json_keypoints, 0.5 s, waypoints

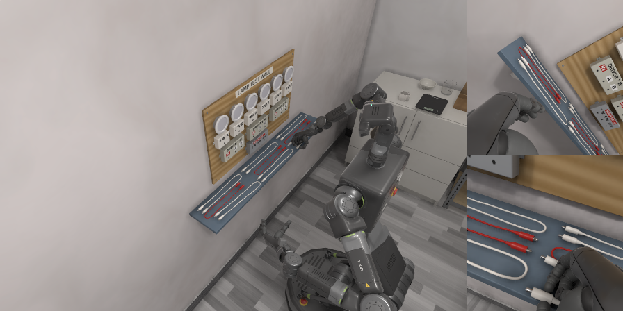R 485 -322 874, -5 43 -90, 100 1 -5, 4, tips 17 32 105, 19 58 105, 6 43 73, -10 40 65, -21 39 58. L 242 286 1010, 36 -93 -6, -88 -36 32, 96, tips 15 12 123, 21 -106 124, 4 -106 125, -13 -107 122, -28 -104 102. Base. Camera -170 984 2149, 49 -55 -68, -77 -63 -5
{"right": {"points": [490.6, -372.8, 982.7, 472.7, -321.8, 874.9, 497.0, -321.4, 873.8], "thumb": [17.4, 31.5, 105.0], "index": [18.7, 58.3, 105.0], "middle": [6.4, 43.5, 72.9], "ring": [-10.1, 39.6, 65.0], "little": [-21.4, 39.2, 58.2]}, "left": {"points": [198.3, 398.1, 1016.8, 190.9, 265.5, 1028.4, 292.4, 307.2, 991.0], "thumb": [15.1, 12.0, 123.1], "index": [21.1, -105.7, 124.2], "middle": [4.0, -106.2, 125.3], "ring": [-12.5, -106.9, 121.5], "little": [-28.2, -104.4, 102.2]}, "base": [0.0, 0.0, 0.000]}

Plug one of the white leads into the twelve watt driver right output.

{"right": {"points": [491.3, -373.2, 980.6, 473.9, -322.1, 872.8, 496.2, -321.8, 871.7], "thumb": [17.3, 34.6, 106.3], "index": [18.1, 60.1, 107.9], "middle": [6.3, 43.6, 73.6], "ring": [-10.2, 39.8, 66.0], "little": [-21.2, 39.3, 59.1]}, "left": {"points": [198.8, 398.2, 1016.4, 191.4, 265.7, 1028.2, 292.9, 307.4, 990.7]}, "base": [0.0, 0.1, 0.000]}
